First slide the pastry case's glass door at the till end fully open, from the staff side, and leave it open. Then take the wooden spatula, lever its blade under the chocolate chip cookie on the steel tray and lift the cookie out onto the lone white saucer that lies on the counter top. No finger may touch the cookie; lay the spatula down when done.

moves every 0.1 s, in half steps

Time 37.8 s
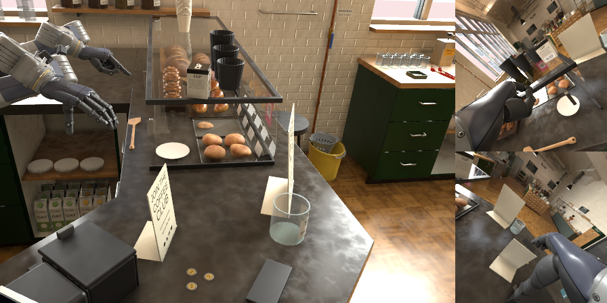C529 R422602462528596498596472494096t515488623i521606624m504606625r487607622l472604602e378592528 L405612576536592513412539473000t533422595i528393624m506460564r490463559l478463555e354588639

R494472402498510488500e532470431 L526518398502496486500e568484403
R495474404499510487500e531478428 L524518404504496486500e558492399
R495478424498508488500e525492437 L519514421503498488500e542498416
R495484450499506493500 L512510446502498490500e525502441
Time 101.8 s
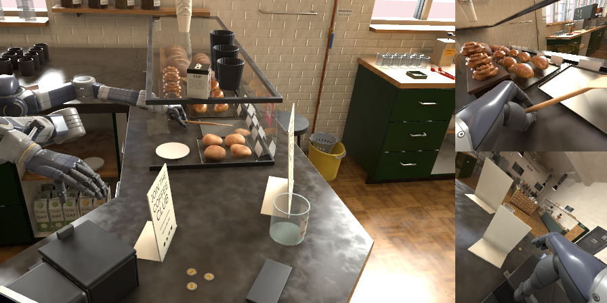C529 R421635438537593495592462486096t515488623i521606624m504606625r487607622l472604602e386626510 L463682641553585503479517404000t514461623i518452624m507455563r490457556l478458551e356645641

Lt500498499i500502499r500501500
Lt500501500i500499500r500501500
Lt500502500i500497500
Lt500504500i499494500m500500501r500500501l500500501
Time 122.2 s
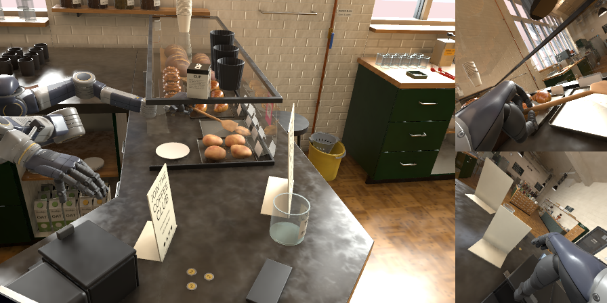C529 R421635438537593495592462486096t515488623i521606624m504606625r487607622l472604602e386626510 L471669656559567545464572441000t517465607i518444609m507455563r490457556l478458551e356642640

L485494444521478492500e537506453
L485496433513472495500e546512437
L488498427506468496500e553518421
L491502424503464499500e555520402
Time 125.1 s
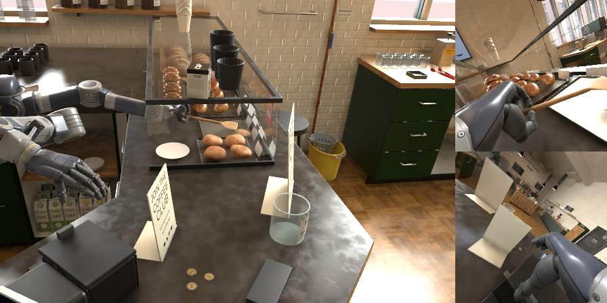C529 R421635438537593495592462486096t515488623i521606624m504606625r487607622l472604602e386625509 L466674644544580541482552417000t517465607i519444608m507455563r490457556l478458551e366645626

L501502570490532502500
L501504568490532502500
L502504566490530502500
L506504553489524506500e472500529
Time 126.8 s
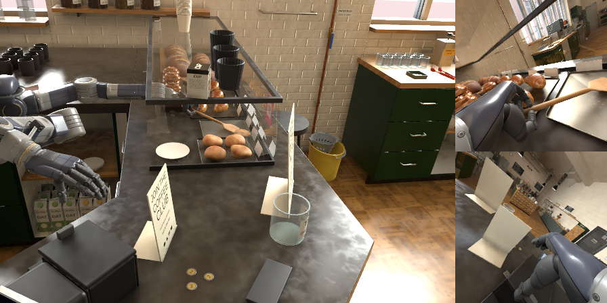C529 R421635438537593495592462486096t515488623i521606624m504606625r487607622l472604602e386626509 L473676662544588517453539421000t517465607i519444608m507455563r490457556l478458551e359645637

hold
L498494499
hold
L498498499
hold
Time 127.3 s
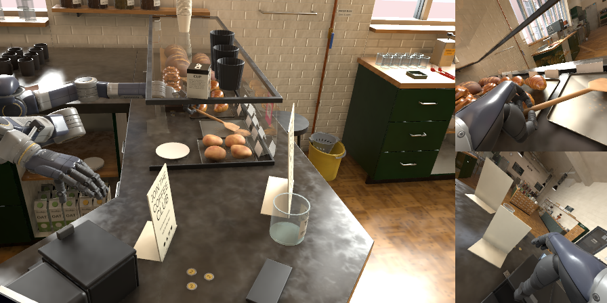C529 R421635438537593495592462486096t515488623i521606624m504606625r487607622l472604602e386626509 L474675662544588517453539421000t517465607i519444608m507455563r490457556l478458551e359645637

L491502496
L483504493
L484506496
L490508498
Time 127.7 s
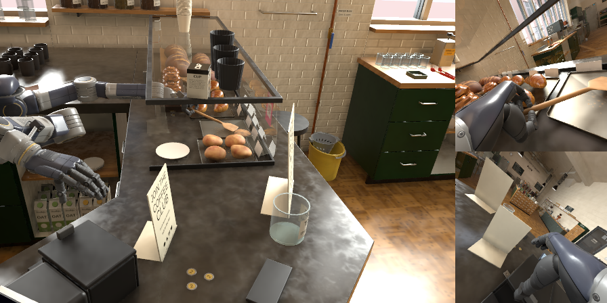C529 R421635438537593495592462486096t515488623i521606624m504606625r487607622l472604602e386626509 L472676661544588517453539421000t518465607i519444608m507455563r490457556l478458551e357645639

L500508496
L505502493
L508498492
L505498493
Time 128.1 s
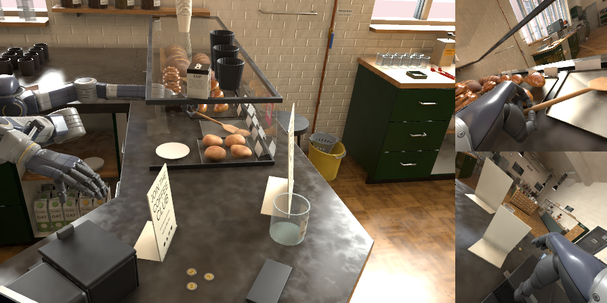C529 R421635438537593495592462486096t515488623i521606624m504606625r487607622l472604602e386626510 L473677661544588517453539421000t517465607i519444608m507455563r490457556l478458551e358646638

L503498493
hold
R501500498
hold
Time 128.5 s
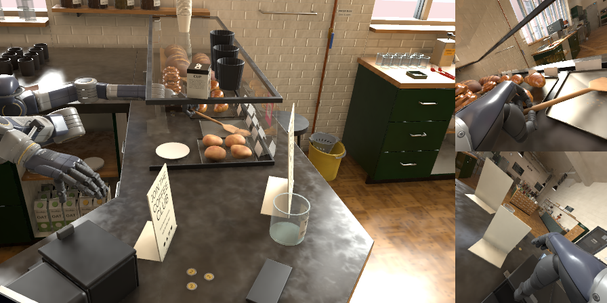C529 R421635438537593495592462486096t515488623i521606624m504606625r487607622l472604602e386626510 L473677661544588517453539421000t517465607i519444608m507455563r490457556l478458551e359646637

L503498493
L504494495
L506488496
L505486498
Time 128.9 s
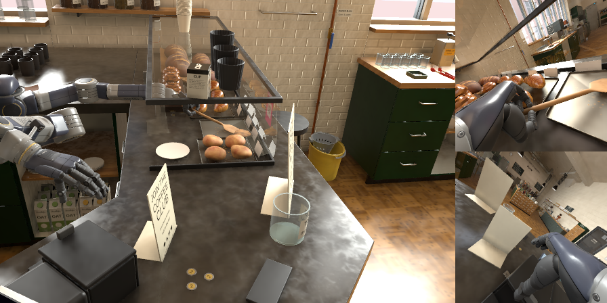C529 R421635438537593495592462486096t515488623i521606624m504606625r487607622l472604602e386626510 L474676661544588517453539421000t517465607i519444608m507455563r490457556l478458551e359646637

L504488495
L504492495
hold
hold
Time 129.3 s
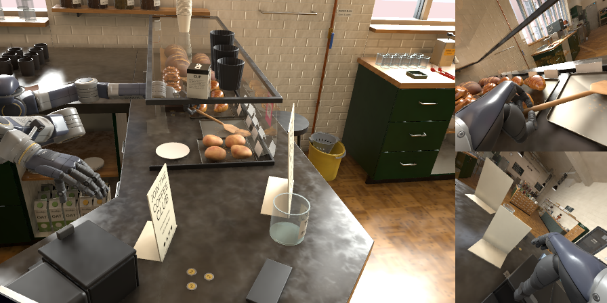C529 R421635438537593495592462486096t515488623i521606624m504606625r487607622l472604602e386626510 L474675661544588517453539421000t517465607i519444608m507455563r490457556l478458551e360645636

hold
L503484493513504495500
L506470492528508490500e493486506
L507468490533512488500
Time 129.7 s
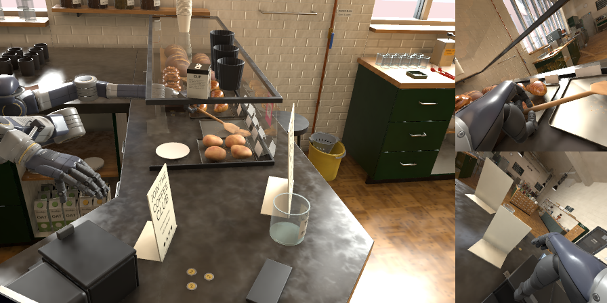C529 R421635438537593495592462486096t515488623i521606624m504606625r487607622l472604602e386626510 L475671661547584527451551429001t517465607i519444608m507455563r490457556l478458550e359644637

L507470490534512486500
R496500498 L507474490534512486500
L505478489531512487500
L496484474527500488500
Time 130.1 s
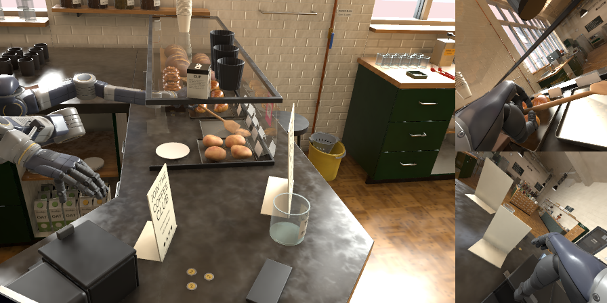C529 R421635438537593495592462486096t515488623i521606624m504606625r487607622l472604602e386626510 L476665661556571543451570448001t517465607i519444608m507455563r490457556l478458550e357643640

L486490457521488487500
L479496443514476488500
L478500434508468491500e541508444
L482502431503466493500
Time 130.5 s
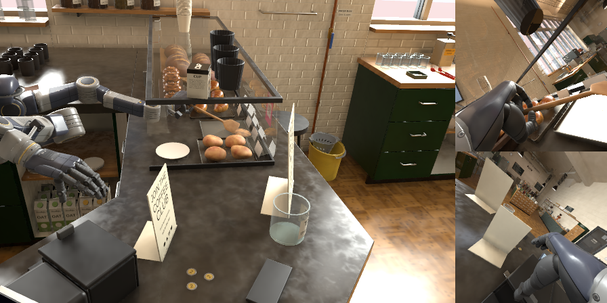C529 R421635438537593495592462486096t515488623i521606624m504606625r487607622l472604602e386626510 L471665650549562561466578448001t517466607i519445608m507455563r490457556l478458551e362644633

L485504433496464494500
L489508434491464496500
L495508441486466496500
L496510459477472497500
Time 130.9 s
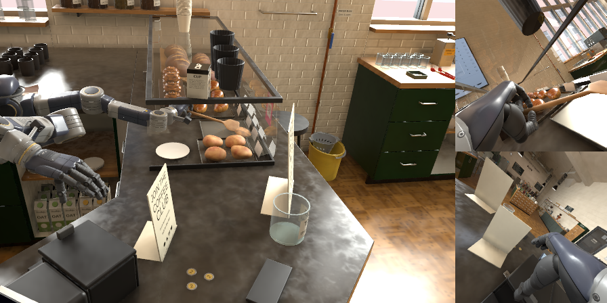C529 R421635438537593495592462486096t515488623i521606624m504606625r487607622l472604602e386626510 L469667637534566567483574435001t517466607i519445608m507455563r490457556l478458550e372647614

L497510477469480496500
L498510495467490497500
L500512504467496497500
L499508508479498498500
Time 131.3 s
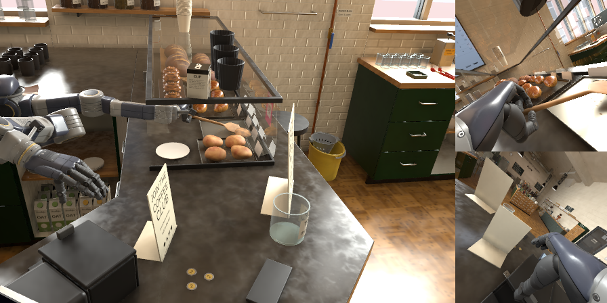C529 R421635438537593495592462486096t515488623i521606624m504606625r487607622l472604602e386626510 L470670636530580552490556418001t517466607i519445608m507455563r490457556l478458550e374647605

L497500501
hold
hold
hold
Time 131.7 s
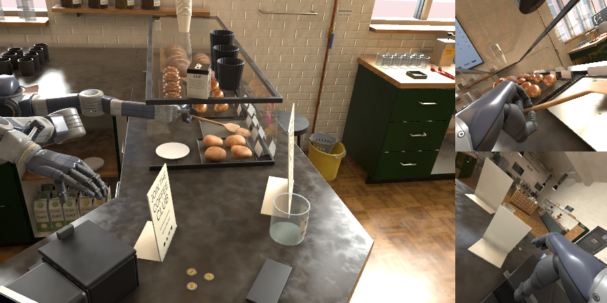C529 R421635438537593495592462486096t515488623i521606624m504606625r487607622l472604602e386626510 L470670636530581551490556418001t517466607i519445608m507455563r490457556l478458550e374646605

hold
L499506513493506497500
L501512524484514496500
R497498501 L501516533480516496500
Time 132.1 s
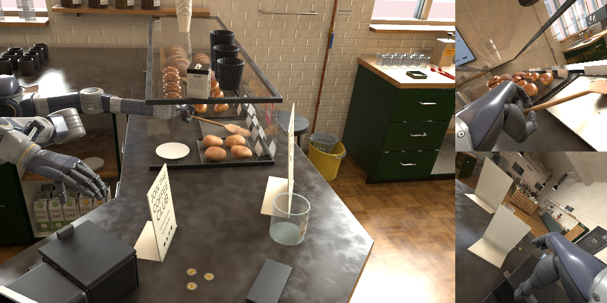C529 R421635438537593495592462486096t515488623i521606624m504606625r487607622l472604602e386626510 L470673639535583543485550415001t517466607i519445608m507455563r490457556l478458550e372647612

L506516533480518496500e480500552
L508514532482522497500
L511510531484522497500
L514510523486518496500
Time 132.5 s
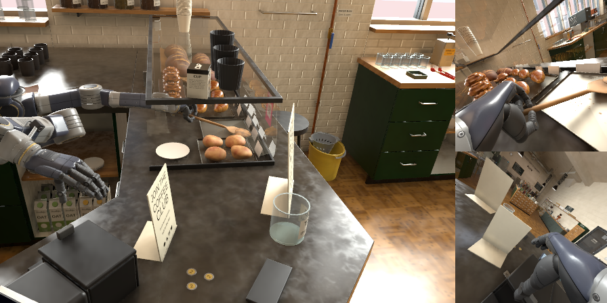C529 R421635438537593495592462486096t515488623i521606624m504606625r487607622l472604602e386626509 L473676645541587526473539412001t518466607i519445608m507455563r490457556l478458550e367647624

L515508511492514494500
L514506502497508497500
L515506496499504497500
L516506494499502497500
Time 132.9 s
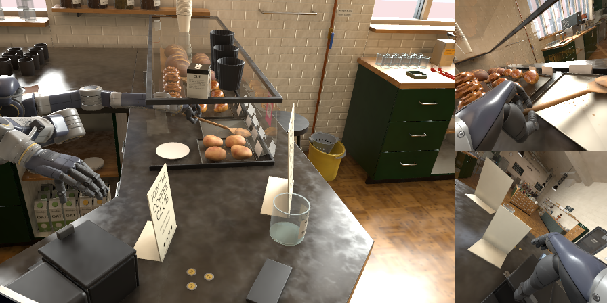C529 R421635438537593495592462486096t515488623i521606624m504606625r487607622l472604602e386626509 L478678646545587521469537412001t518466607i519445608m507455563r490457556l478458550e367649624

L515504496500502496500
L513504495500502496500
L510504496499502497500
hold
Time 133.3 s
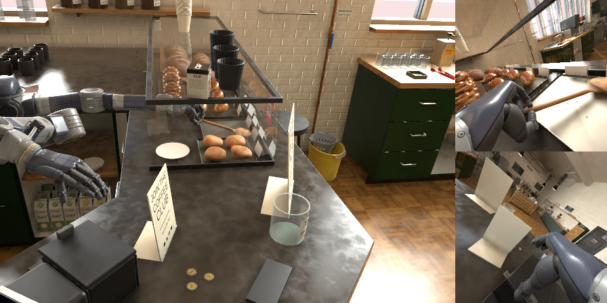C529 R421635438537593495592462486096t515488623i521606624m504606625r487607622l472604602e386626509 L481679645547586519468537412001t518466607i519445608m507455563r490457556l478458550e369649620

hold
L498498499t504484492
hold
hold
Lt503488495i503513489m500500499r500500499
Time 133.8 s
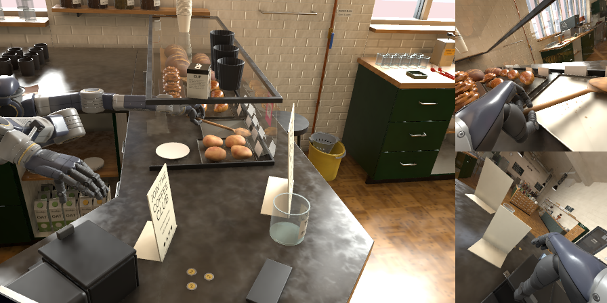C529 R421635438537593495592462486096t515488623i521606624m504606625r487607622l472604602e386626509 L482679645547586519468537413001t518466607i519445608m507455563r490457556l478458550e370649619

Lt502492497i502509493
L493498501499500497500i502508494
L490498502497500492500
L486496503496500490500t502493497
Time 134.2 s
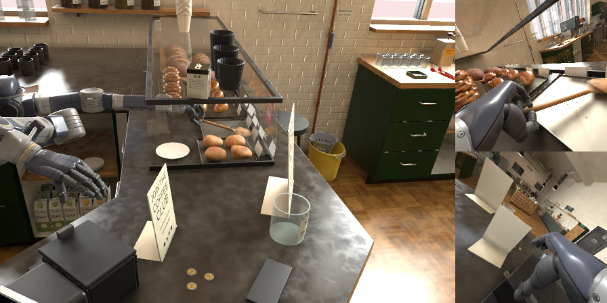C529 R421635438537593495592462486096t515488623i521606624m504606625r487607622l472604602e386626509 L481679645549585519469537412002t518466607i520444608m507455562r490457555l478458550e369650622

L478490501497498488500t501491496i501510492
L472484499495496487500t501489495i501511492
L468482493495494487500t502487494i502513491
L471482492496494490500t502485492i501514489
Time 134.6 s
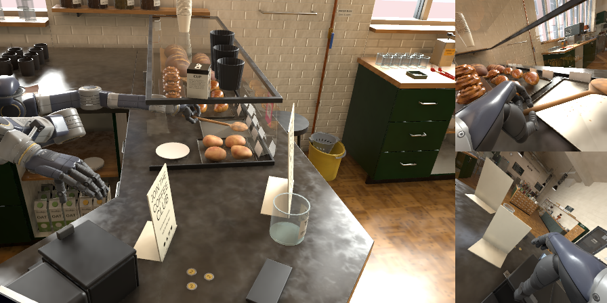C529 R421635438537593495592462486096t515488623i521606624m504606625r487607622l472604602e386626509 L476676644556581518475537410002t518466608i519445608m507455562r490457555l478458550e364651630

L476486494497496492500t503484491i503515488e488492519
L484490497498498495500t503482490i504516487e496494509
L492494499i503516488
hold
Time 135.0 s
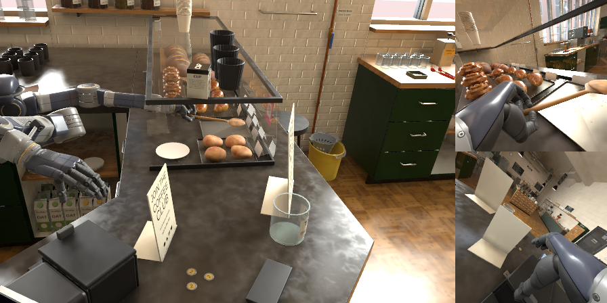C529 R421635438537593495592462486096t515488623i521606624m504606625r487607622l472604602e386625510 L473674644559579518479536409001t518466607i519445608m507455562r490457555l478458550e362650634

hold
hold
hold
hold
L499496497
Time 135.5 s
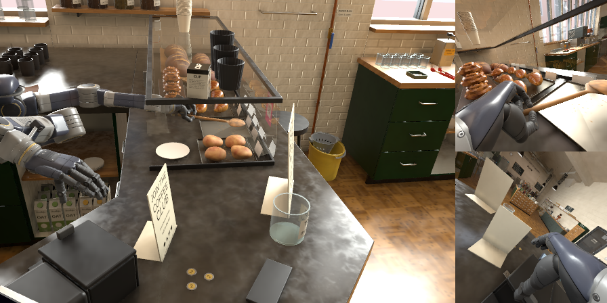C529 R421635438537593495592462486096t515488623i521606624m504606625r487607622l472604602e386625510 L473675644559579517478536409001t518466607i519445608m507455562r490457555l478458550e362650634

hold
L498496499499500497500
hold
L496498500501500498500
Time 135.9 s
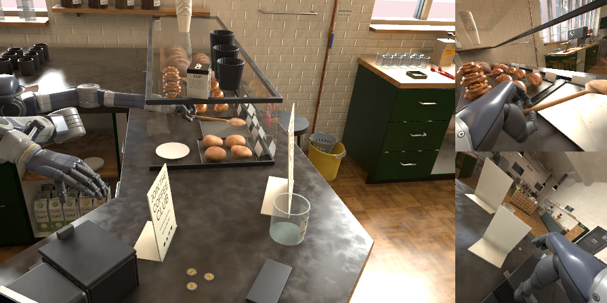C529 R421635438537593495592462486096t515488623i521606624m504606625r487607622l472604602e386625510 L473674643559579517479536409001t518466607i519445608m507455562r490457555l478458550e362650633

L494498498
L483498493498498499500
L468498488496498498500
L451496483494498498500
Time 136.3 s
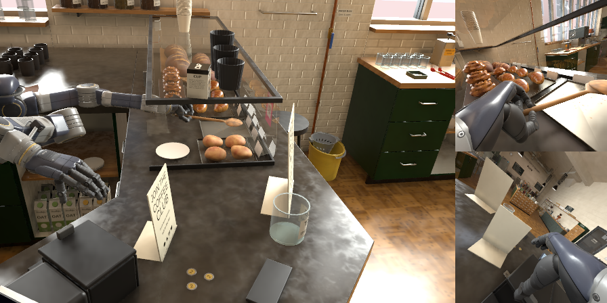C529 R421635438537593495592462486096t515488623i521606624m504606625r487607622l472604602e386625510 L469674641559579517480535409001t518466607i519445608m507455562r490457555l478458550e360651636

L439496480493496497500e472500534
L434496476493496497500
L432496475492498499500
L431496477492498499500
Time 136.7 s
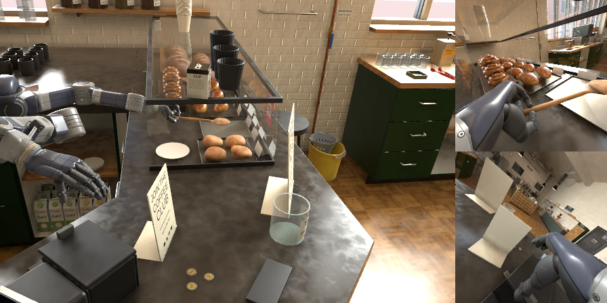C529 R421635438537593495592462486096t515488623i521606624m504606625r487607622l472604602e386625510 L454674636560579514482530406001t518466607i519445608m507455562r490457555l478458550e353652644

L431496477494500498500e471504527
L431496479496504498500e466504529
L430496481496506500500e461508531
L429498483496508500500e459506530
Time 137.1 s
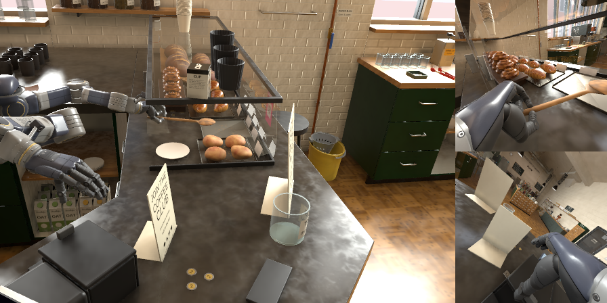C529 R421635438537593495592462486096t515488623i521606624m504606625r487607622l472604602e386625510 L439673632561579510480527406001t518466607i519445608m507455562r490457555l478458550e345653650

L429498483498510499500e458506528
L431498479500514500500e453508528
L437502475500520500500e452506525
L451506466502528501500
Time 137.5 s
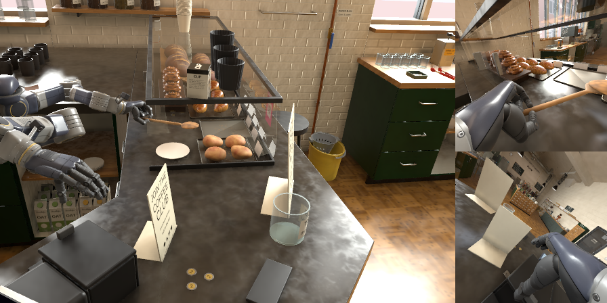C529 R421635438537593495592462486096t515488623i521606624m504606625r487607622l472604602e386626510 L425674626562579502468528409001t518466607i519445608m507455562r490457555l478458550e334654657

L468510458501534503500
L479512456499534502500
L487512460499532502500
L492508468502526501500
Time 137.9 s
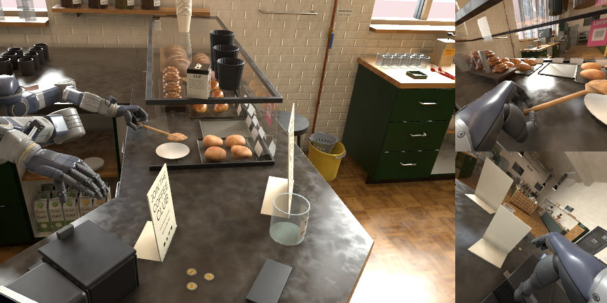C529 R421635438537593495592462486096t515488623i521606624m504606625r487607622l472604602e386626510 L421677617559580488446527421001t518466607i519445608m507455562r490457555l478458550e327657660

L495504481500516500500
L496502490498508499500e492496503
Le497492501
hold
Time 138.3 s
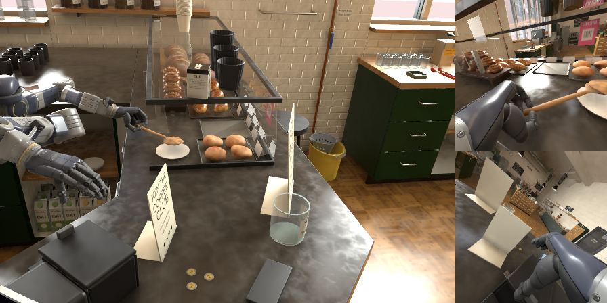C529 R421635438537593495592462486096t515488623i521606624m504606625r487607622l472604602e386626510 L421678615558580484441527424001t518466607i519445608m507455562r490457555l478458550e325657661

hold
L499492497505500504500
L497490497509500508500
L496488494512500512500
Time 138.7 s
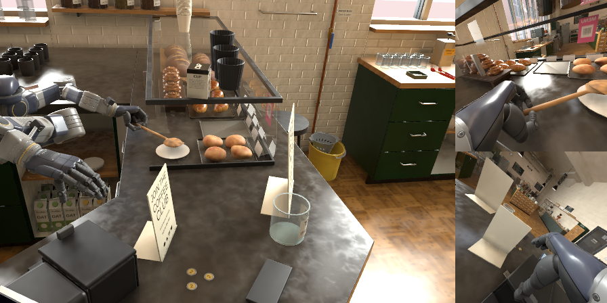C529 R421635438537593495592462486096t515488623i521606624m504606625r487607622l472604602e386626510 L421677615554584488440528425001t518466607i519445608m507455562r490457555l478458550e327654660

L497486492513500514500
L501478492513500514500
L505470493514500517500
L506464492514500517500
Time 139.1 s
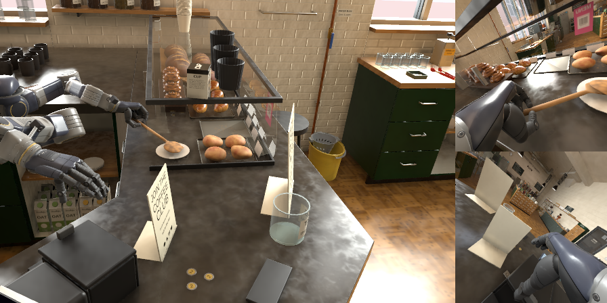C529 R421635438537593495592462486096t515488623i521606624m504606625r487607622l472604602e386626510 L421672614542591498436528428001t518466607i519445608m507455562r490457555l478458550e334646658

L506462492513500516500
L499468497512500514500
L492478503508500508500e505472493
L485488511503500503500
